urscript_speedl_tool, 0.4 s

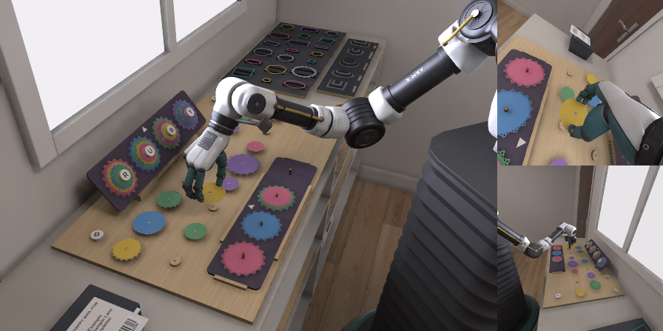R -77 665 778, -1 100 -1, -65 -1 -76, 53, tips 15 14 124, 24 80 125, 6 82 125, -10 43 56, -22 41 51. Base. Camera 756, 1 61 79, 100 -2 0

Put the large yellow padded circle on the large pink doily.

speedl(in_tool([0.232, 0.088, 0.020, -0.01, 0.00, -0.37]), a=5)
rq_move(155)
set_thumb([0.000, 0.000, 0.000])
set_index([0.000, 0.000, 0.000])
set_middle([0.000, 0.000, 0.000])
set_ring([0.000, 0.000, 0.000])
set_little([0.000, 0.000, 0.000])
set_base([0.000, 0.000, 0.000])
